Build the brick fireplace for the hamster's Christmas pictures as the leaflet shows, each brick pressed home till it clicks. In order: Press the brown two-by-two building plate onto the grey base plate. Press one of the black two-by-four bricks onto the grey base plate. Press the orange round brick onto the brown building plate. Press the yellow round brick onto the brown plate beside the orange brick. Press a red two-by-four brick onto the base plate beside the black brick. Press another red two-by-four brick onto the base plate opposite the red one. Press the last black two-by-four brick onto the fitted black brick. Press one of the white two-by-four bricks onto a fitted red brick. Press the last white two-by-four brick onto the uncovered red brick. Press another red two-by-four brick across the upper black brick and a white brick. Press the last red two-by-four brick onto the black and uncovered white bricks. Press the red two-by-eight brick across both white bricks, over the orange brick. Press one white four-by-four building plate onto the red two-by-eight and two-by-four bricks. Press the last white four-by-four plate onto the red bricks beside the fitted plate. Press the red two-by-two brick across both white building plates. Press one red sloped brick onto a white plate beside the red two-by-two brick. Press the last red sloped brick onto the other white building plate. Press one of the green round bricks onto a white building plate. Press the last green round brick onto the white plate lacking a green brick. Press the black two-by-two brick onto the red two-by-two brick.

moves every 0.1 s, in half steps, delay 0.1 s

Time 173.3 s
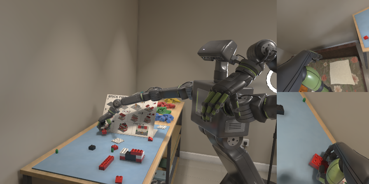C510 R443641630500600500404500473008t518531606i518563608m506544566r490541559l479541553e536570630 L568545409500600500597500524096t515512623i521394624m504394625r487393622l472396602e660530406

R543462417500470500500l500500501
R548474408500470500500t500502499e525474527
R548480404500468500500i501496498
R546480404500468500500t500503499i501495498m500500499r500501499l501500499
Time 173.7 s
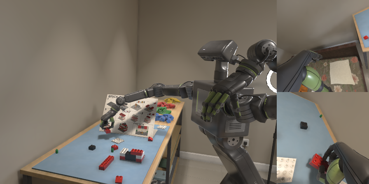C510 R452634611500600500412500453007t518531606i518563608m506544567r490541559l478541554e542564637 L569545409500600500597500524096t515512623i521394624m504394625r487393622l472396602e660530406

R546482404498468499500m500501498r500501498
R546482404498468499500l500501498
R547480402500468500500i500496498m500501498
R547480405500468500500t500502499i500497499m500499500l501500500
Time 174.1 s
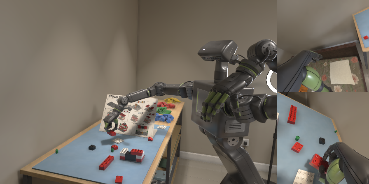C510 R462630590500600500426500433008t518531607i518562608m506545565r490542557l478541552e544563639 L569545409500600500597500524096t515512623i521394624m504394625r487393622l472396602e660530406

R547482405498468499500m500499501r500500501l501499501e487496490
R546484404498470499500m500499502r500499502l501499502e479496484
R547488402500468500500m500500502e475498481
R548494404501468498500m500500502
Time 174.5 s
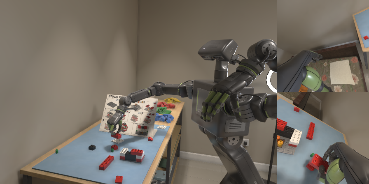C510 R471627572499600500441500419007t518531607i518562608m506544566r490542558l479541553e542562637 L569545409500600500597500524096t515512623i521394624m504394625r487393622l472396602e661529406

R548494404500468500500
R546496404498470499500
R545498408498470499500
R542498416500472500500
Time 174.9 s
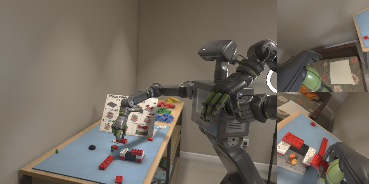C510 R481626551500600501462500407007t518531607i518562608m506544567r490541559l479540554e535564631 L569545409500600500597500524096t515512623i521394624m504394625r487393622l472396602e660530406

R533504437500478500500e473504469
R520508460498486499500
R509504482
hold
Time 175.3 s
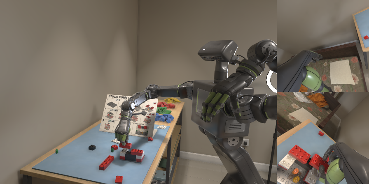C510 R488627536500600500478500402007t518531607i518562608m506544567r490541559l479540554e529565624 L569545409500600500597500524096t515512623i521394624m504394625r487393622l472396602e660530406

hold
hold
R501506506
R502514507499502502500
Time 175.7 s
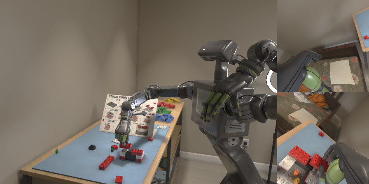C510 R488627536500600500479500402007t518531607i518562608m506544567r490541559l479540554e529565623 L569545409500600500597500524096t515512623i521394624m504394625r487393622l472396602e660530406

R502518507
R503520502500502500500
R502520501
R503516500
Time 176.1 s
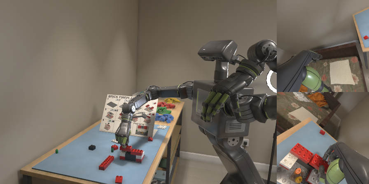C510 R489632536500600500477500403007t518531607i518562608m506544567r490541559l479540554e530567624 L569545409500600500597500524096t515512623i521394624m504394625r487393622l472396602e660530406

R503512500
R503508500
R502504501
Rr500500501l500500501
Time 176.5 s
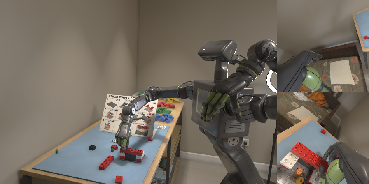C510 R489634536500600500477500403007t518531607i518562608m506544567r490541559l479540554e529568623 L569545409500600500597500524096t515512623i521394624m504394625r487393622l472396602e660530406

Ri501496498
Rt500503499m500500499r500500499l500500499
Rt500504498i501494497m500500498r500501498
R504510505t500507497i501492496l500501498
R504520508t500509496i502491495m500501498r500501498l500501498
R506526509m500501498r500501498
R507532510503500500500t500508497m500501498
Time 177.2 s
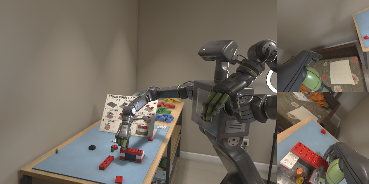C510 R489634536499600499477499403008t518531606i518563607m506544565r490542558l478541552e530569624 L569545409500600500597500524096t515512623i521394624m504394625r487393622l472396602e660530406

R506538512t501508497i502490497
R507540513
hold
R509538512
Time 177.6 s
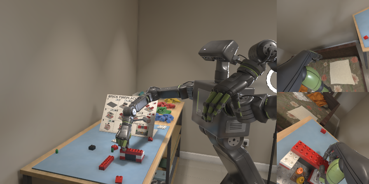C510 R489635536498600498477498403008t518531605i518564606m506545563r490543557l478541552e530569624 L569545409500600500597500524096t515512623i521394624m504394625r487393622l472396602e660530406

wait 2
R507526508t500504499i500494499
R504514505t500500501i500499500
R503502502t500498500i500502500
R502494501t500497500
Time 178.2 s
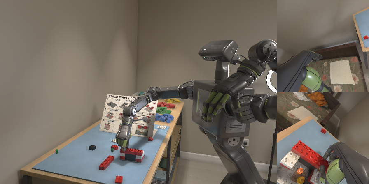C510 R489635536499600499477499403008t518532605i518564606m506545563r490543557l478541551e530569624 L569545409500600500597500524096t515512623i521394624m504394625r487393622l472396602e660530406

R501490498
R500486500t500498500m500499502r500499501l500499501
R497478498500502500500t500498501i500501501m500499505r500498503l500499504
R492470497500508500500i499501501m500500506r500499503l500499503
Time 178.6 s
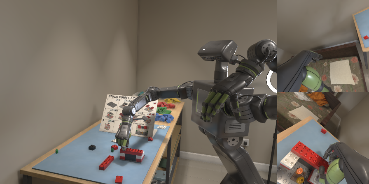C510 R489634536500600500477500403012t518529605i518566606m506545564r490543557l478541552e530569623 L569545409500600500597500524096t515512623i521394624m504394625r487393622l472396602e660530406

R488476493500518500500i499501501m500500506r500499506l501498503e496484499
R482488491500530500500t499499501i499501501m500500505r500499505l501498503e492486494
R479494489499536502500m500499504r500499505l501499503
R479496489499536502500m500499503l500500504
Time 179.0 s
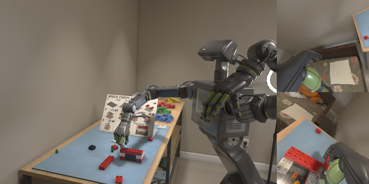C510 R486630535500600500464500407014t518527606i517567607m506544571r490541563l478539556e528566623 L569545409500600500597500524096t515512623i521394624m504394625r487393622l472396602e660530406

R479496489500536500500t500503499i500498499m500500501l500501502
R479498489500538500500t500501500i500500501m500500501r500500501
R477498487500538500500t500502499i500498499m500500499
R477498487499538502500t501504499i501496499m500500497r500500498l501500498
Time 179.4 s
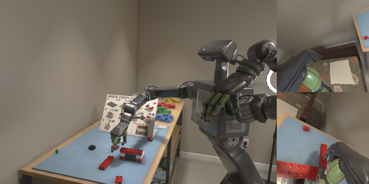C510 R481629532500600500440500420012t517528606i517566607m506543574r490540566l478539559e526567620 L569545409500600500597500524096t515512623i521394624m504394625r487393622l472396602e660530406

R477500490500538503500t500499500i500499500m500500501r499500500l501500500
R479500489500538500500t500499501m500500502r500500501l500500501
R479500489500538500500
R479500489500538500500
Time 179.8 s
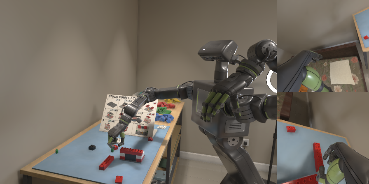C510 R477629529500600501422500437010t517529606i518565607m506543573r490540565l479539558e524570615 L569545409500600500597500524096t515512623i521394624m504394625r487393622l472396602e660530406

R480504490500536500500
R480506490499536502500
R480506490500538503500e485508461
R480508490502538501500
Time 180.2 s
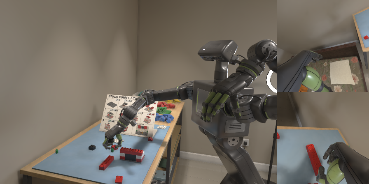C510 R471631526500600500407500464011t517528606i517566608m506543574r490540566l478539560e521573607 L569545409500600500597500524096t515512623i521394624m504394625r487393622l472396602e660530406

R482512491500536500500
R485516493500536500500
R488518493499538502500
R489520494499536502500
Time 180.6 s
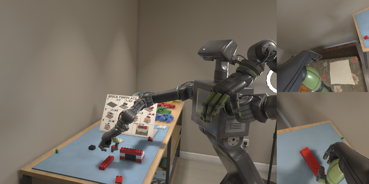C510 R467633524500600500401500488011t517528606i517566608m506543575r490540566l478539560e518575598 L568545409500600500597500524096t515512623i521394624m504394625r487393622l472396602e660530406

R492520497502536501500
R494518498502534501500
R496516499500524500500
R497514500500516500500e497504480
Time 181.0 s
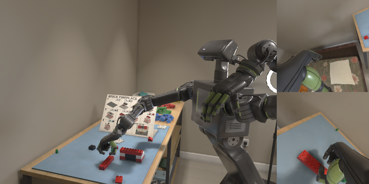C510 R465638522500600501402500519011t517528606i517566608m506543575r490540566l478539560e517580590 L569545409500600500597500524096t515512623i521394624m504394625r487393622l472396602e661530406

R500510503
R500502503
hold
hold
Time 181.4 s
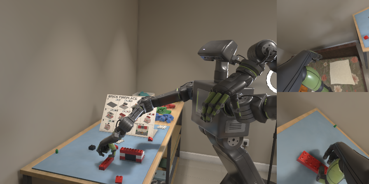C510 R464641522500600501403500526011t517528606i517566608m506543575r490540566l478539560e517580587 L569545409500600500597500524096t515512623i521394624m504394625r487393622l472396602e660530406

hold
hold
hold
R500498500
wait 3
R507510500
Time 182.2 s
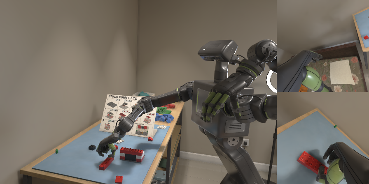C510 R464641522500600501403500525011t517528606i517566608m506543575r490540566l478539560e517580587 L569545409500600500597500524096t515512623i521394624m504394625r487393622l472396602e660530406

R511522498497498500500
R510526497
R504522501
R502512501
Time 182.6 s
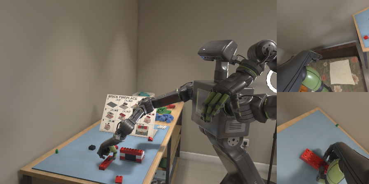C510 R465644521500600500403500525011t517528606i517566608m506543575r490540566l478539560e518583587 L569545409500600500597500524096t515512623i521394624m504394625r487393622l472396602e660530406

hold
hold
Rt500505500i500495500
hold
Ri500499500
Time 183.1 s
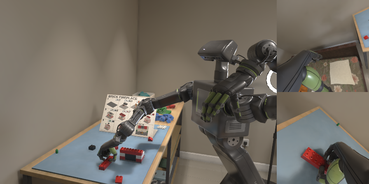C510 R465646521500600500403500524010t517529606i517565608m506543575r490540566l478539560e518583586 L569545409500600500597500524096t515512623i521394624m504394625r487393622l472396602e660530406

Rt500499500i500499500
Rt501500498i501497498m500500499r500500499l501500499
R500500503t501502498i501494498m500500497r500500497l501500497
Rt501504498
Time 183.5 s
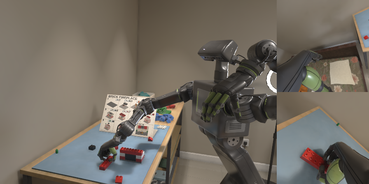C510 R465646521500600500403500525007t517531606i518563608m507543574r490540566l479539560e518583586 L569545409500600500597500524096t515512623i521394624m504394625r487393622l472396602e660530406

Rt500505498m500500497r500500497l501500497
Rt500506498i501494498m500500497r500500497l500500498
Rm500500497r500500497l500500498
Rm500500497r500500497l500500498
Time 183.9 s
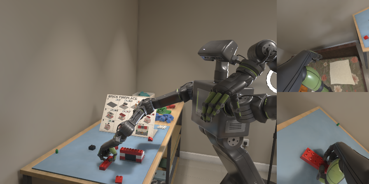C510 R465646521500600500403500524007t518531606i518562608m507543570r490540562l479539556e518583586 L569545409500600500597500524096t515512623i521394624m504394625r487393622l472396602e660530406

R502498501
R502486501500496500500m500500497r500500497l500501498
R502472501500490500500
R500460503500480500500i501494497m500500497r500501498l500501498
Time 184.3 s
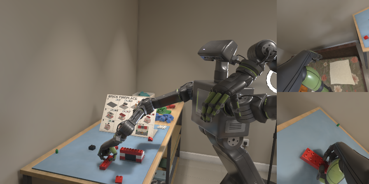C510 R465645521500600500403500522007t517531607i518562608m507543566r491540559l479540553e518583587 L568545409500600500597500524096t515512623i521394624m504394625r487393622l472396602e660530406

R500456503500472500500
R500454503500466500500e496468535
R503456502500464500500m500501498r499501499l500501499e498466536
R506458505500464500500
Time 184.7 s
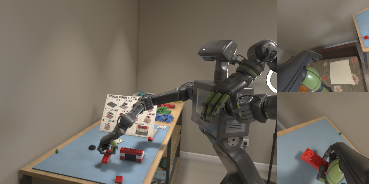C510 R465635521500600500400500501007t517531607i518562608m507543564r491541557l479541552e517578593 L569545409500600500597500524096t515512623i521394624m504394625r487393622l472396602e660530406

R511458508498462499500
R522466514498464499500m500501500r500502499
R530474520500464500500
R535484524500464500500
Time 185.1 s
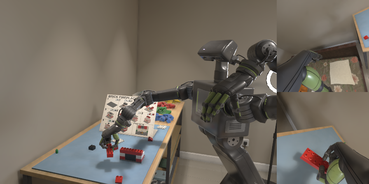C510 R469628523500600500404500473008t517531607i518562608m507545563r490542556l478542551e518572602 L568545409500600500597500524096t515512623i521394624m504394625r487393622l472396602e660530406

R536488525500464500500
R537494524498464499500
R537498524498464499500
R538500526500464500500e521482541
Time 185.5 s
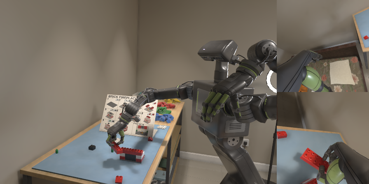C510 R476626528500600500414500448008t517531607i518562608m507545563r490543556l478542551e523570612 L569545409500600500597500524096t515512623i521394624m504394625r487393622l472396602e660530406

R538498526500462500500
R537496524498462499500
R537498524500464497500
R537498524501464498500
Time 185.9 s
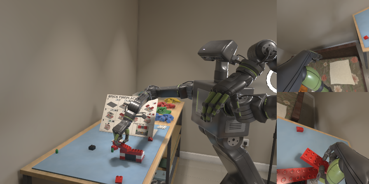C510 R484626533500600499432499427008t517531607i518562608m507545563r490543556l478542551e528567621 L569545409500600500597500524096t515512623i521394624m504394625r487393622l472396602e660530406

R537498524500464500500
R537498524500464500500
R539498525500462500500
R536498525500464500500
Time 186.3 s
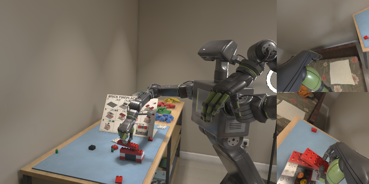C510 R492626538500600500454500411008t517531607i518562608m507545563r490543556l478542551e532564628 L569545409500600500597500524096t515512623i521394624m504394625r487393622l472396602e660530406

R533500523501468498500
R525504514500474497500
R516508509498482499500
R506508505500492500500
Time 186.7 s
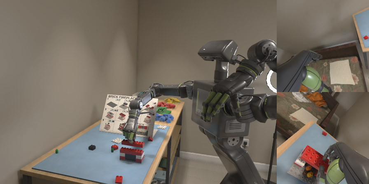C510 R498626542500600500473500404008t517531607i518562608m507545563r490543556l478542551e536563632 L569545409500600500597500524096t515512623i521394624m504394625r487393622l472396602e660530406

hold
hold
hold
R500504500
R500512500
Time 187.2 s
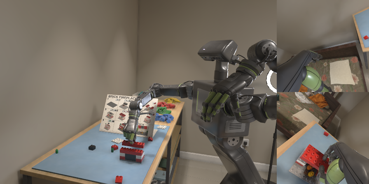C510 R499627542500600500476500403008t517531607i518562608m507545563r490543556l478542551e537564632 L569545409500600500597500524096t515512623i521394624m504394625r487393622l472396602e660530406

R500520500
R498522499
R500520497
R501514498
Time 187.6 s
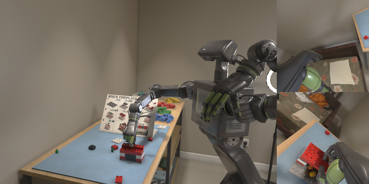C510 R499632542500600500476500403008t517531607i518562608m507545563r490543556l478542551e536565631 L569545409500600500597500524096t515512623i521394624m504394625r487393622l472396602e660530406

R500510500
R500508500
hold
hold
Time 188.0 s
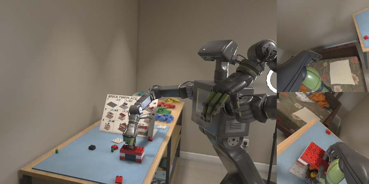C510 R499634542500600500476500403008t517531607i518562608m507545563r490543556l478542551e536567630 L569545409500600500597500524096t515512623i521394624m504394625r487393622l472396602e660530406

hold
R502510504497500500500t501509496i502491496e502498501
R504520505493500502500t501510495i502490495
R506526509490500503500
R507532510492500501500
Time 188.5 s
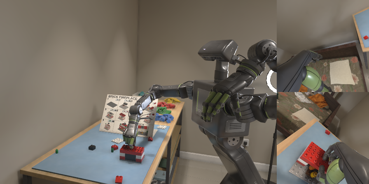C510 R499634542498600497476497403008t518531606i518562608m507545563r490543556l478542551e536566631 L569545409500600500597500524096t515512623i521394624m504394625r487393622l472396602e660530406

R506536509493500500500
R507538510496500499500
R507538510
R506538509
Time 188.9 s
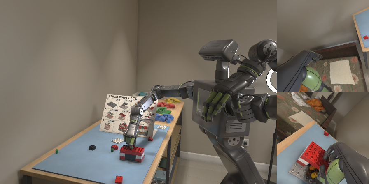C510 R499635542496599489476489404008t517532604i518565607m507545563r490543556l478542551e539567633 L570545409500600500597500524096t515512623i521394624m504394625r487393622l472396602e660530406

hold
hold
R504524505509500494500t501506500i502490498
R502512501516500492500t500502500i500496500
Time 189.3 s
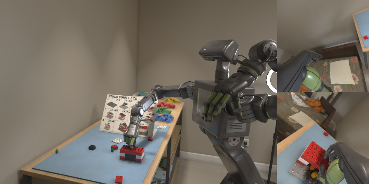C510 R499635542496599489476488404008t517533603i518565607m507545563r490543556l478542551e539567634 L570545409500600500597500524096t515512623i521394624m504394625r487393622l472396602e660530406

R500504497516498492500t500499500i500501500
R501496496514498495500t500498500i500503500
R500492497510500497500
R500490500t500500499i500501500
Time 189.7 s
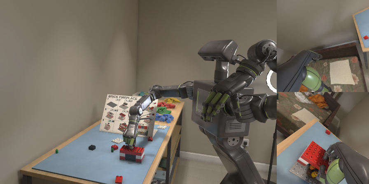C510 R499635542500600498476498403009t517531604i518565606m507545563r490543556l478542551e536567631 L569545409500600500597500524096t515512623i521394624m504394625r487393622l472396602e660530406

R504480505502502501500t499493500i499508501m500499502r500499501l500499501
R509470512500506500500t498486504i497515503m500499505r500499502
R518474526500518500500t498488504i497513503m500498507r500498506l501498505
R526486538500528500500t499491503i499507502m500499507r500499504l501499504
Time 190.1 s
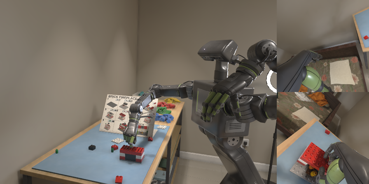C510 R499632542500600500475500403016t517527604i517570607m507545564r490542556l478541551e537565632 L569545409500600500597500524096t515512623i521394624m504394625r487393622l472396602e660530406

R529494547500534500500t500495502m500500506r500499507l501498504
R527498551500536500500l501499503
R519498555500536500500r500499503
R509498557500536500500r500500502l500500502
